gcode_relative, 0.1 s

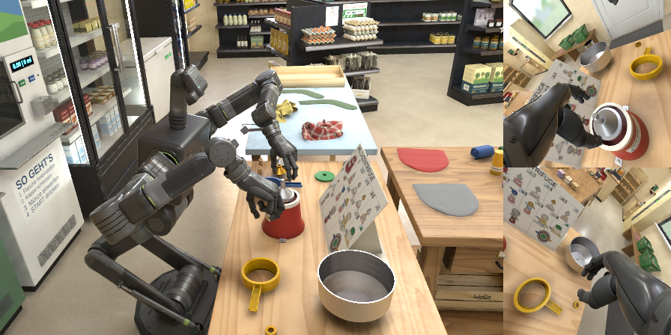R 459 -361 301, 0 0 -100, 99 17 0, 26, tips 15 26 124, 24 67 126, 6 67 125, -10 40 66, -21 39 60. L 439 3 226, 8 -7 -99, -76 64 -11, 79, tips 15 0 124, 24 -93 125, 7 -94 125, -10 -40 66, -22 -39 59. Base. Camera 678 -1235 922, -24 85 -47, 97 25 -4

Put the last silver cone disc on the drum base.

T1 G91 G1 X0.0 Y0.0 Z0.0 A0.0 B0.0 C0.0 S26.0
T2 G91 G1 X-4.8 Y21.4 Z-1.3 A-0.2 B0.3 C1.0 S78.5
